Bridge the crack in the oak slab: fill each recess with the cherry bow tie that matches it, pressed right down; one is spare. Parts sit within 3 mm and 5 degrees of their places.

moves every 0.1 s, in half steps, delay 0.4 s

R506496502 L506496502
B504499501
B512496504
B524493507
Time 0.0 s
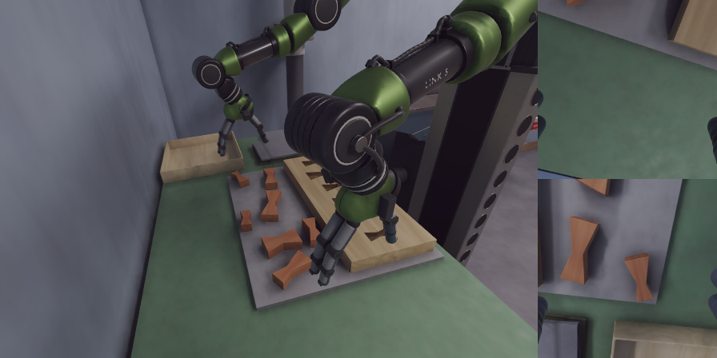C531 R473582442500600500411500455126t500425646i512574647m488574647e533496466 L530582327500600500589500545126t500575645i512426647m488426647e584493359

B533490510
B538488511
R494504499 B538488511
B533490510
B523493507
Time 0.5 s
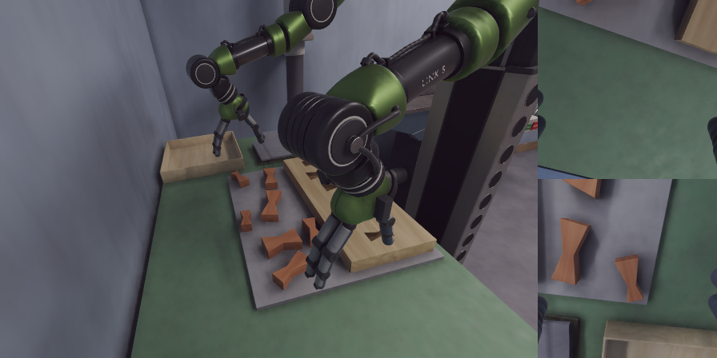C531 R468581439500600500411500454126t500425646i512574647m488574647e527495464 L526581325500600500589500546126t500575645i512426647m488426647e580492357

B510497504
hold
hold
hold
hold
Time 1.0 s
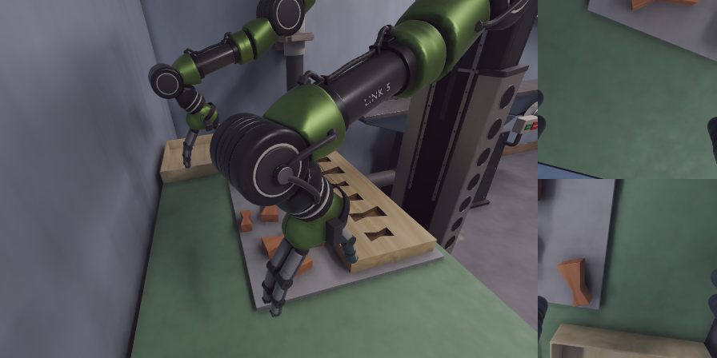C531 R449583429501600500413501451126t500425646i512574647m488574647e509497457 L511583317501600500587499549126t500575645i512426647m488426647e566494352

hold
hold
hold
hold
hold
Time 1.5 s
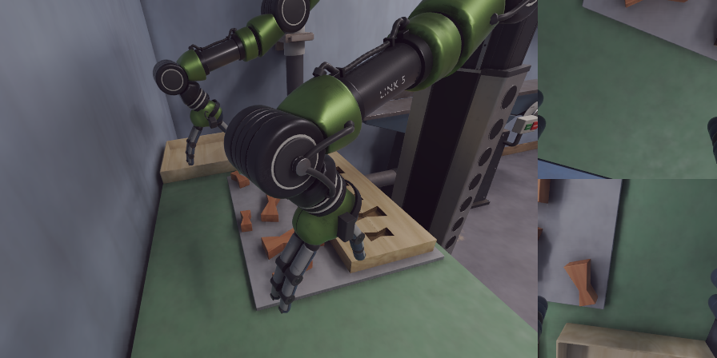C531 R451582429500600500413500451126t500425646i512574647m488574647e509495456 L513582318500600500587500549126t500575645i512426647m488426647e565492351

hold
hold
hold
hold
R495496496497506505500t500507500i500493500m500493500 L494498504497508507500t500492500i500508500m500508500
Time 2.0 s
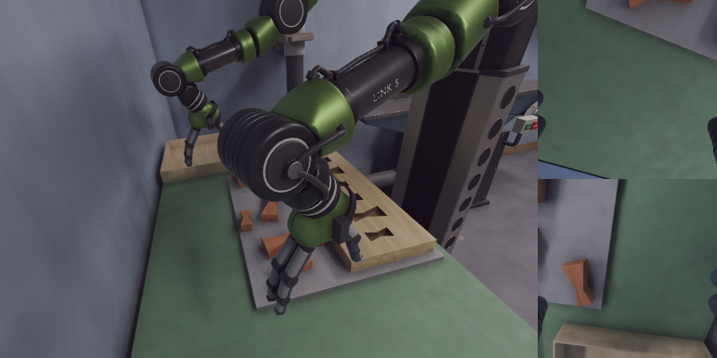C531 R451582430500600500413500451126t500425646i512574647m488574647e509496456 L513582318500600500587500549126t500575645i512426647m488426647e566493352

R489492486494516513500t500512500i500488500m500488500 L483498507491518514500t500488500i500512500m500512500
R480488473489536519500t500511500i500489500m500489500 L474502523486540520500t500489500i500511500m500511500
R478486463485556522500t500511499i500490499m500490499 L467506542483562521500t500489500i500511500m500511500
R492486461486576515500t500511500i500489500m500489500 L477514571486582515500t500489500i500511500m500511500
R515490465488590506500t500511500i500489500m500489500 L493520594488596506500t500496500i500503500m500503500
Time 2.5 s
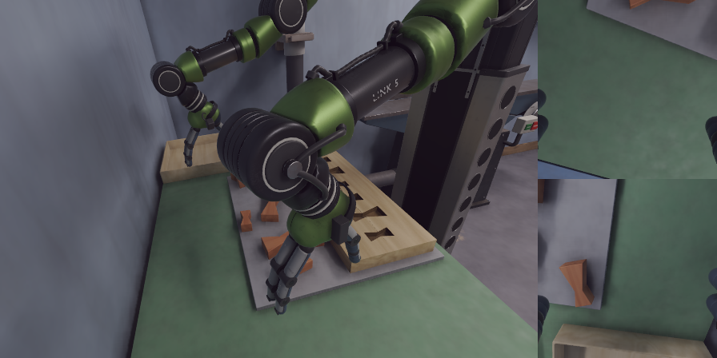C531 R450582429499600500412499452124t500429646i512570647m488570647e509496456 L512582317499600500588501548123t500571646i512431647m488431647e566493352

R543494474493598492500t500512500i500488500m500488500 L517530614494600495500i500501500m500501500
R565498480496600480500t500511500i500489500m500489500 L536534625496600485500t500498500i500501500m500501500
R577500483500602478500t500504500i500497500m500497500 L550540632499598479500t500490500i500508500m500508500
R577502483501602479500t500502500i500498500m500498500 L554542634500596478500t500499500i500500499m500500499
R568502479501604483500t500504500i500497500m500497500 L548542631501598480500t500493500i500506500m500506500
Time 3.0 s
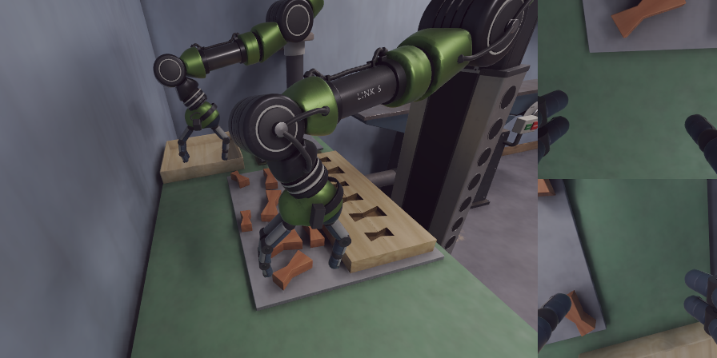C531 R449580421488599496401488499085t500448646i512550647m488550647e515503460 L507585330487599495599512497096t500557646i512444647m488444647e575509368

R555500473499604488500t500511499i500491499m500491499 L539542627500602487500t500502500i500499500m500499500
R547496467498604495500t500502500i500499500m500499500 L528540622499604493500
R540494463498604499500i500501500m500501500 L522538617499604497500
R536494466498596499500i500502500m500502500 L517534608501598498500
R532494471498584499500 L513532593500586500500
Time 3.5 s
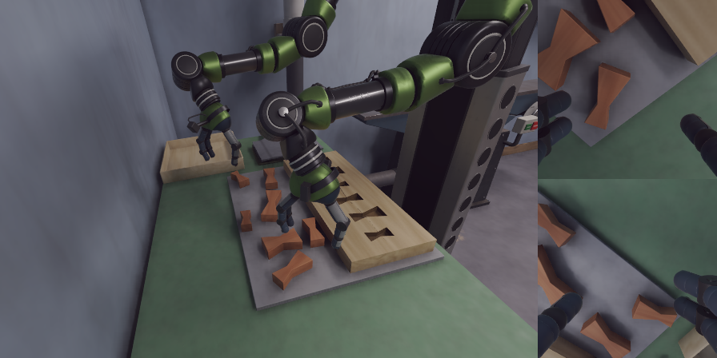C531 R460581418498600501418498557071t500456646i512544647m488544647e524512464 L515592353498600499581501442086t500551646i512449647m488449647e584518381

R525496476498564499500 L509532569500564500500
R518498482497546501500 L507532545502542501500
R511498490499528502500 L504524524502522501500
hold
hold
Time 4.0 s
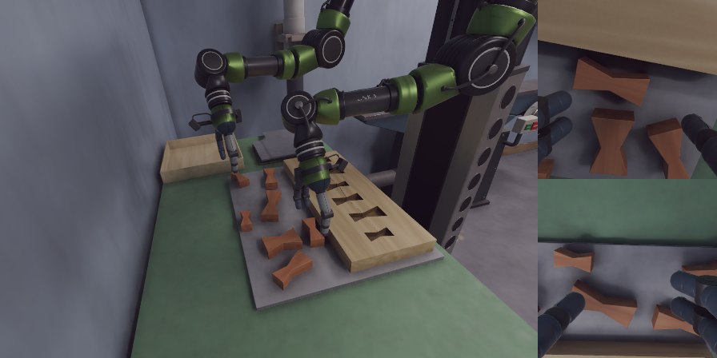C531 R468580412500600501472500596068t500457646i512542646m488542646e539522469 L518600375500600500526499403088t500553646i512448647m488448647e598526392

hold
L504500502
hold
hold
hold
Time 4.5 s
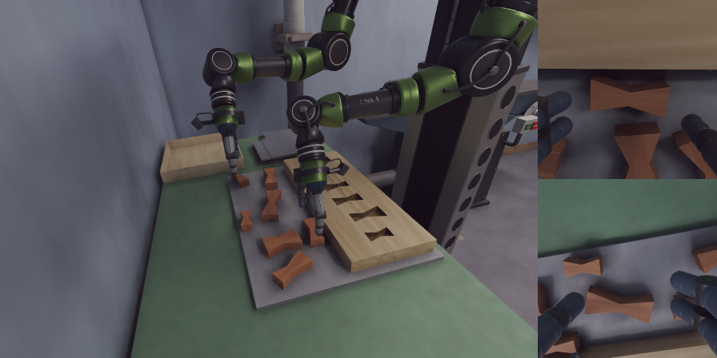C531 R469580410500600500484500599068t500457646i512542646m488542646e542523470 L518603378500600500516500401088t500553646i512448647m488448647e599526393

L503498499
R504498500 L504498500
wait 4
R502498501 L503508499
L504518497
L504532497497502501500
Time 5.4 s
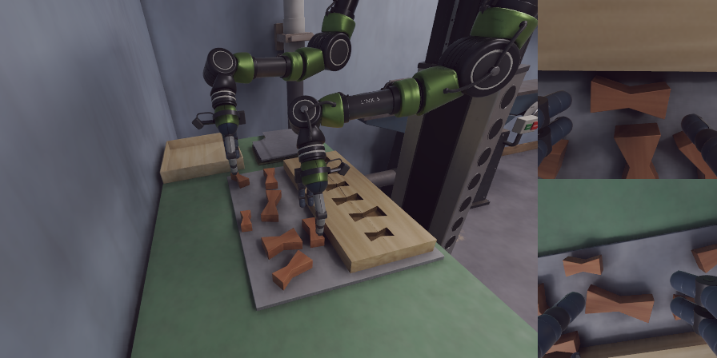C531 R469580410500600500484500599068t500457646i512542646m488542646e542523470 L519603378500600500517500401088t500553646i512448647m488448647e600526393

L503538495
L504542497
L504538497t500497500i500504500m500504500
L503530499
L501522498t500497500i500504500m500504500
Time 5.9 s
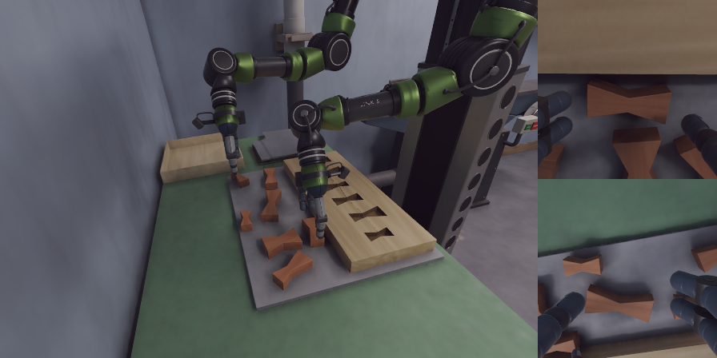C531 R469580411500600500484500599068t500457646i512542646m488542646e542523470 L519606378500600500516500401088t500553646i512448647m488448647e599526393

Lt500496500i500504500m500504500
L503506499i500505500m500505500
Lt500496500
Lt500501500i500500499m500500499
Lt500494500i500504500m500504500
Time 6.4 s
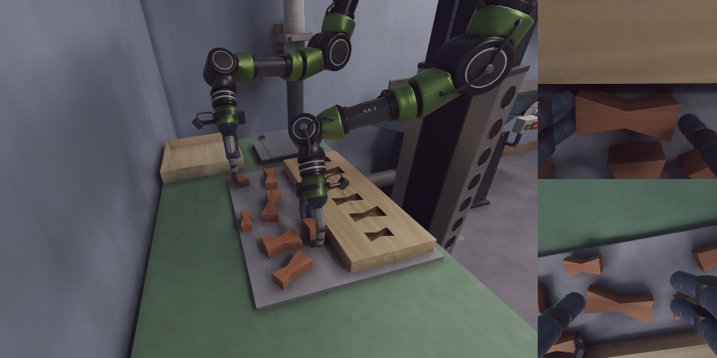C531 R469580411500600500484500599068t500457646i512542646m488542646e542523470 L519613378500600499516499401081t500550646i512452647m488452647e597525393

Lt500487499i500510500m500510500
L502496501t500481498i500514500m500514500
L502482501i500514499m500514499
L504462502500502500500t500481498i500516499m500516499
L511430510500514500500
L522406519500528500500
L539416534500554500500
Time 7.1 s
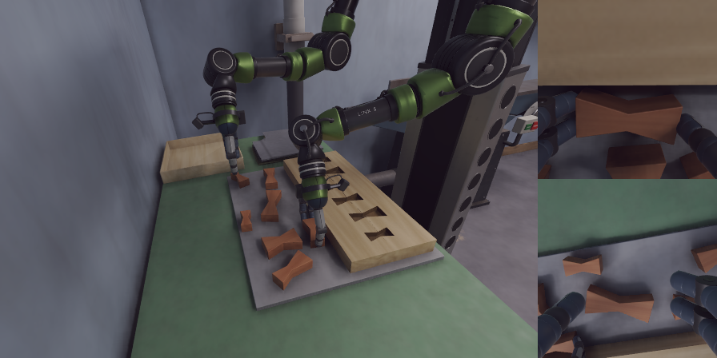C531 R469580411500600500484500599068t500457646i512542646m488542646e542523470 L519613377500600499516499401075t500546645i512454647m488454647e597525393

L556442549500578500500
L568470557498596499500
L573486561498604499500
L575494562498606499500
L574498564500606500500
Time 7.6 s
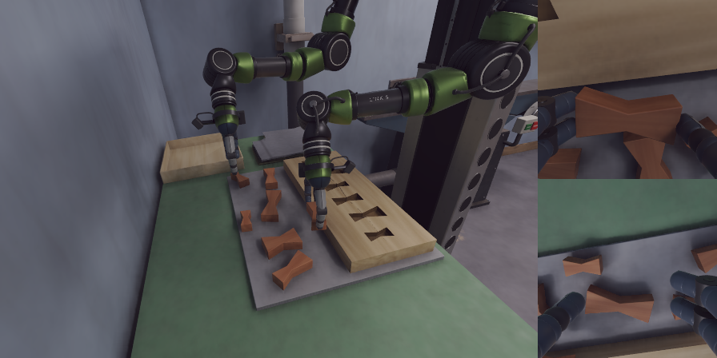C531 R469580411500600500484500599068t500457646i512542646m488542646e542523470 L522601381500600499499499400075t500546645i512454647m488454647e605528393

L574498564500606500500
L572500563502604501500
L566504556501596503500
L558512550501584503500
L543522536501562503500
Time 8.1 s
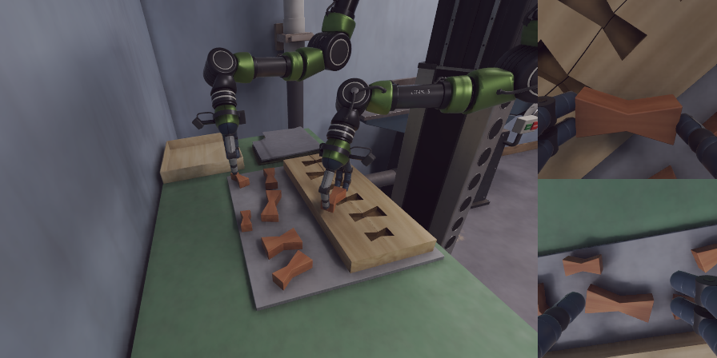C531 R469580411500600500484500599068t500457646i512542646m488542646e542523470 L537598394500600499431499428075t500546645i512454647m488454647e633531391

L526528524500540500500
L514524513
hold
L504506502502502501500
hold
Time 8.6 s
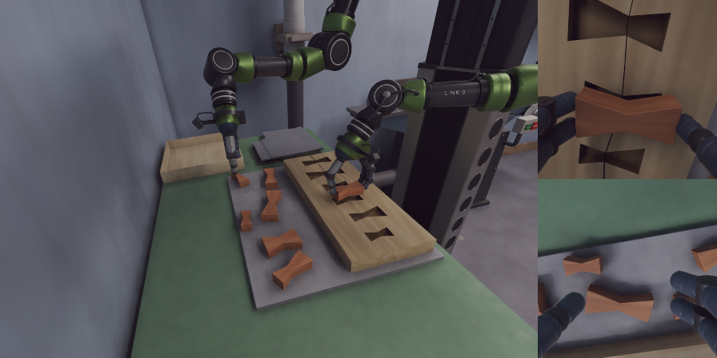C531 R469580410500600500484500599068t500457646i512542646m488542646e542523470 L547601403499600499404499472075t500546645i512454647m488454647e647529388

hold
hold
L502500501
L500502500
L498506499498498499500
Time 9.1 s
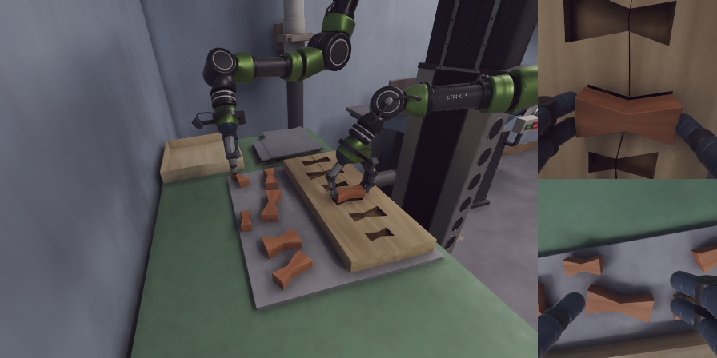C531 R469580410500600500484500599068t500457646i512542646m488542646e542523470 L547603403499600499403499476075t500546645i512454647m488454647e647529388

L498508499
L500512500
L502514501
L502514501
L502514501
L502518501
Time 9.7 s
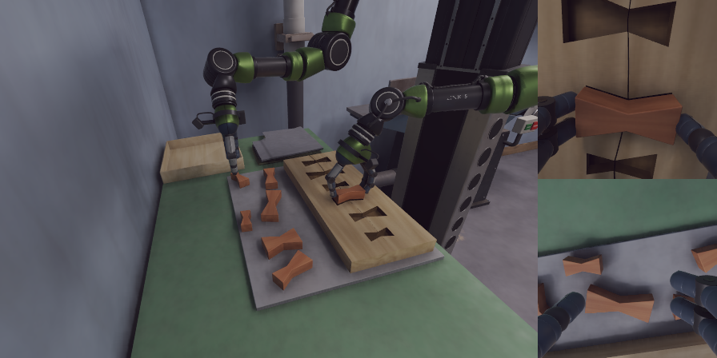C531 R469580410500600500484500599068t500457646i512542646m488542646e542523470 L547604403499600499403499475075t500546645i512454647m488454647e646529388

L502498501
hold
hold
L503494499
hold
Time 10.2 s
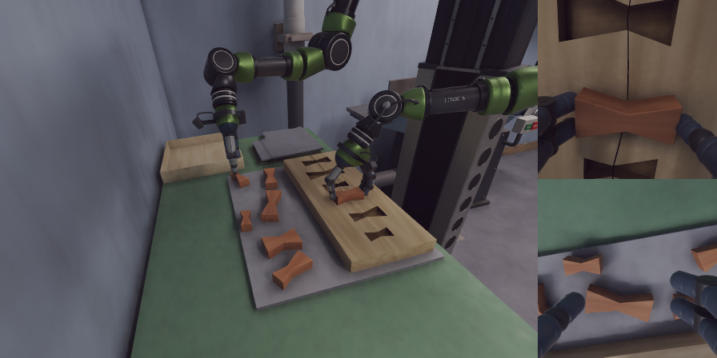C531 R469580411500600500484500599068t500457646i512542646m488542646e542523470 L547606403499600499403499475074t500546645i512454647m488454647e646530388

hold
hold
L502496501
L502492501
L504492500503500499500
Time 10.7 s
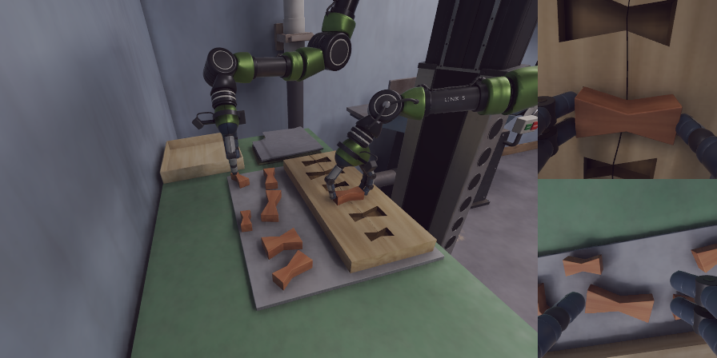C531 R469580411500600500484500599068t500457646i512542646m488542646e542523470 L547605403499600499403499475074t500546645i512454647m488454647e646529388

L504494500504502500500
L503500499
L502506501504500500500
L501510503
L501514503
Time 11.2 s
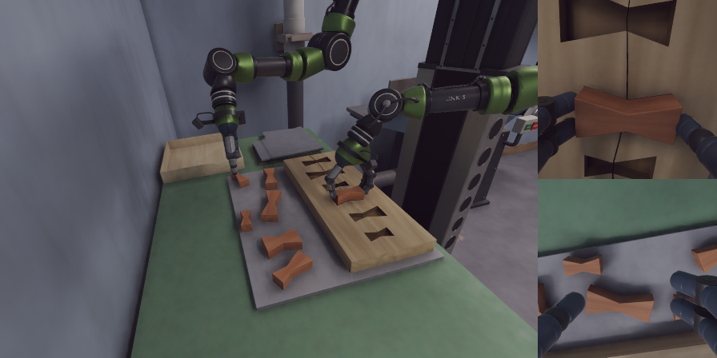C531 R469580410500600500484500599068t500457646i512542646m488542646e542523470 L547604403500600500403500475074t500546645i512454647m488454647e646529388

L502516501500500500500
L503518499
L503516499
L502514501
L502510501
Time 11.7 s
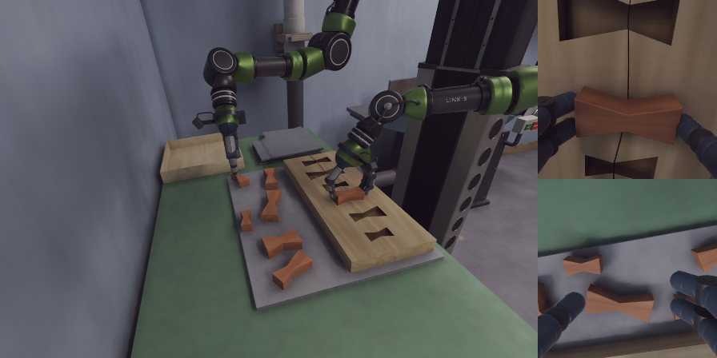C531 R469580411500600500484500599068t500457646i512542646m488542646e542523470 L547605403500600502403500475075t500546645i512454647m488454647e646529388

hold
hold
hold
L503502499t500486499i500512499m500512499
L504500500t500495500i500504500m500504500
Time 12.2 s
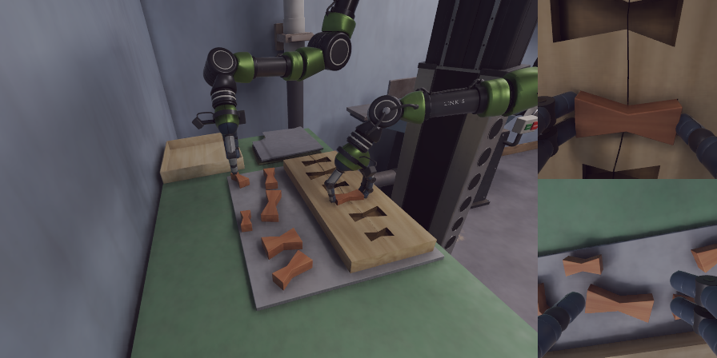C531 R469580411500600500484500599068t500457646i512542646m488542646e542523470 L547608403500600501403501475075t500546645i512454647m488454647e645530388

Lt500501500i500499500m500499500
L504498502t500502500i500498500m500498500
Lt500503500i500496500m500497500
L502496501t500504500i500495500m500496500
L501482498t500506500i500493500m500494500
L496468494t500504500i500496500m500497500
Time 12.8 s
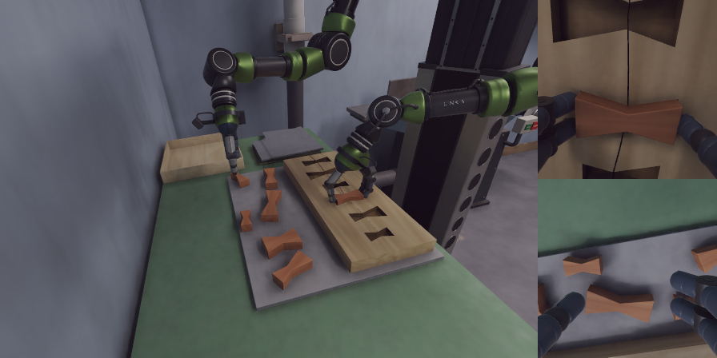C531 R469580411500600500484500599068t500457646i512542646m488542646e542523470 L547608403500600501403501475077t500548645i512454646m488453647e645530388

L477456469500492500500t500506500i500494500m500494500
L453454440500484500500i500496500
L428462410500476500500i500497500
L411478389498470499500
L403490378498468499500
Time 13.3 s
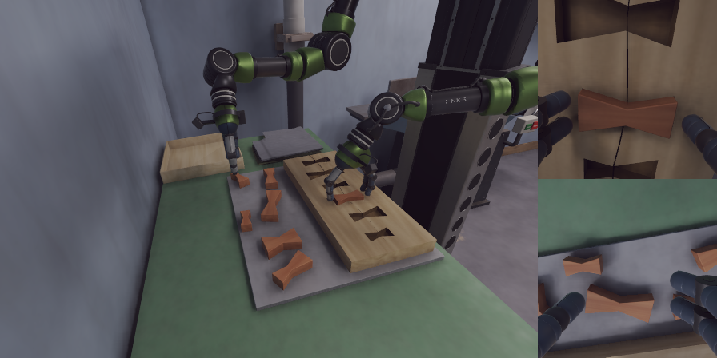C531 R469580410500600500484500599068t500457646i512542646m488542646e542523470 L546604402500600501403500474090t500554645i512446647m488447647e646529389

L399496372498466499500
L398496370497466501500
L398498370497466501500
L398498370497466501500
L401500373498466499500
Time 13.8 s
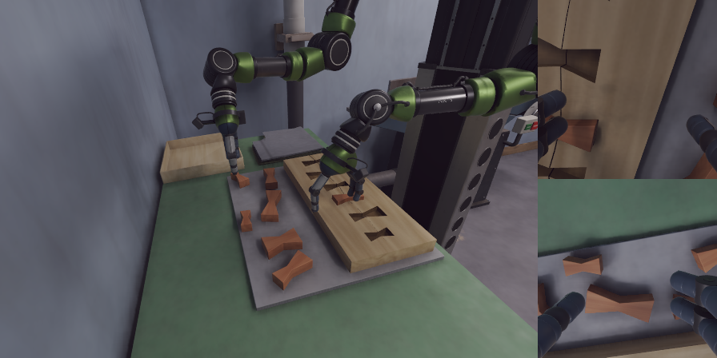C531 R469580410500600500484500599068t500457646i512542646m488542646e542523470 L530600382500600502410501457097t500557645i512444647m488444647e632531392

L411508385496468498500
L425518402498474499500
L449528431497482501500
L469530459
L487524481
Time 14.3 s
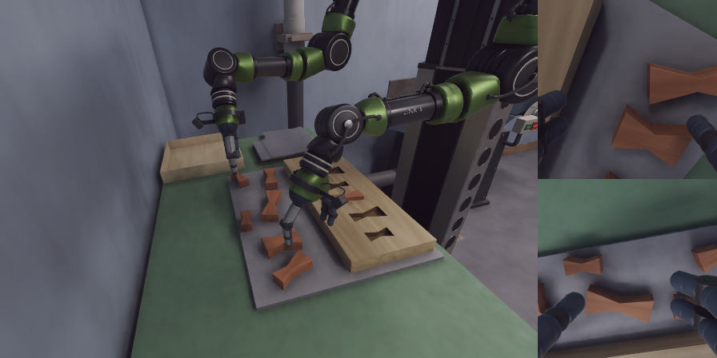C531 R469580410500600500484500599068t500457646i512542646m488542646e542523470 L511601358501600501421501438097t500557645i512444647m488444647e607528387

hold
hold
hold
hold
hold
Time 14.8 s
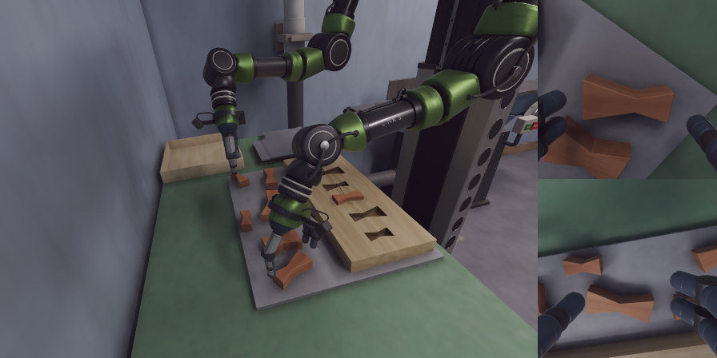C531 R469580410500600500484500599068t500457646i512542646m488542646e542523470 L504606349500600501427501432097t500557645i512444647m488444647e597525383

hold
L502510501
L503524504
L503536504
L503540504t500496500i500504500m500504500
L501536503t500495500i500505500m500505500
L502526501t500495500i500505500
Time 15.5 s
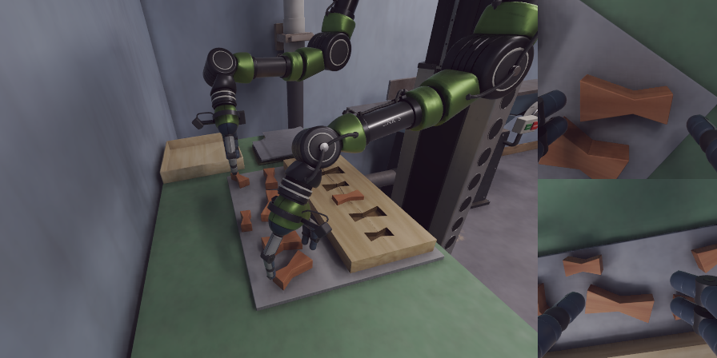C531 R469580410500600500484500599068t500457646i512542646m488542646e542523470 L504607349500600500426500432097t500557645i512444647m488444647e596524383

L502514501t500495500i500505500m500505500
L502506501t500495500i500505500m500505500
Lt500499500i500501500m500501500
Lt500493500i500505500m500505500
Lt500486500i500511500m500510500
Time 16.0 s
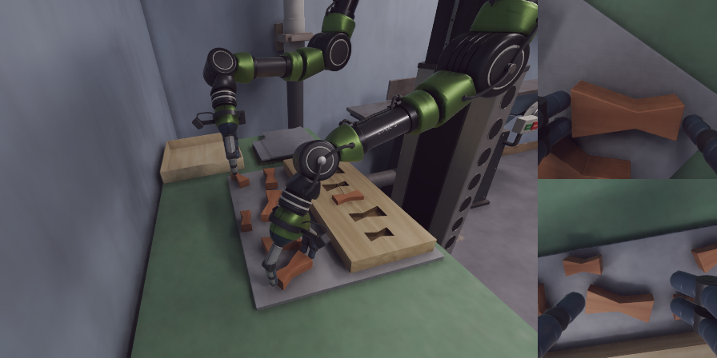C531 R469580410500600500484500599068t500457646i512542646m488542646e542523470 L504613349500600500426501432088t500553645i512448646m488448647e593523382

Lt500480499i500515500m500515500
L502498501
L504484502t500479499i500517500m500517500
L505464503
L515432510500504500500
L532410522500508500500
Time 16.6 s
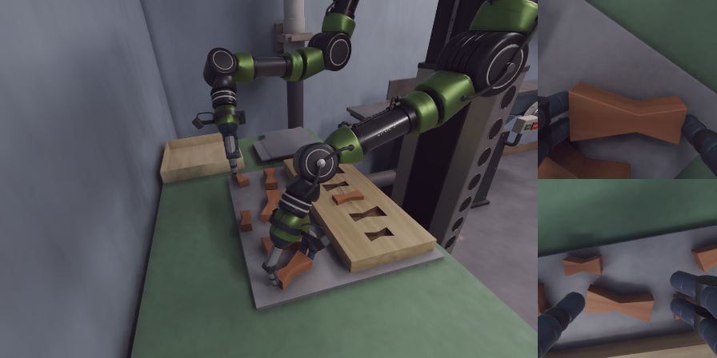C531 R469580410500600500484500599068t500457646i512542646m488542646e542523470 L504614349500600500426500432083t500550645i512450646m488450646e593523382

L565416544500516500500
L596438568500524500500
L620464584500532500500
L631482591501536498500
L634492595501538498500
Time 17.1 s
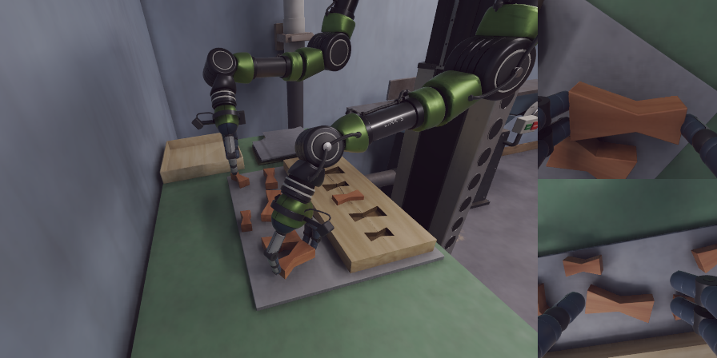C531 R469580410500600500484500599068t500457646i512542646m488542646e542523470 L506604351500600500425500434082t500549645i512450646m488450647e598525384

L636498596501536498500
L636500596500536500500
L633500592500536500500
L622506584501532498500
L605512572501528498500
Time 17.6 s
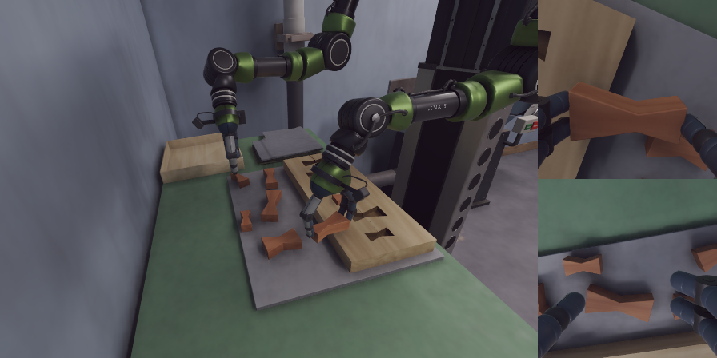C531 R469580411500600500484500599068t500457646i512542646m488542646e542523470 L531598369500600500412500453082t500549645i512450646m488450647e630531392

L575522551501520498500
L549528532
L525524517502506501500
hold
L505506504
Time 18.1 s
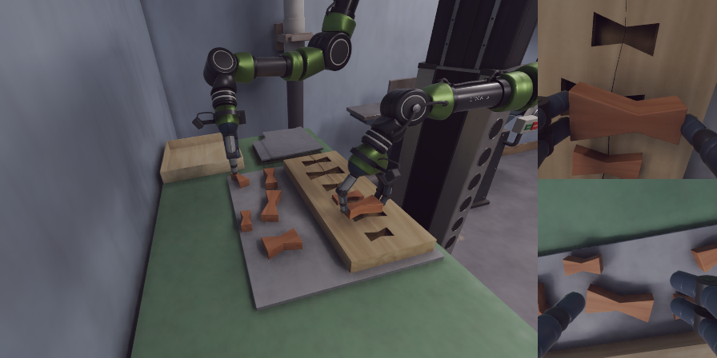C531 R469580411500600500484500599068t500457646i512542646m488542646e542523470 L552600384501600499404500472082t500549645i512450646m488450647e654528393

hold
hold
hold
hold
hold
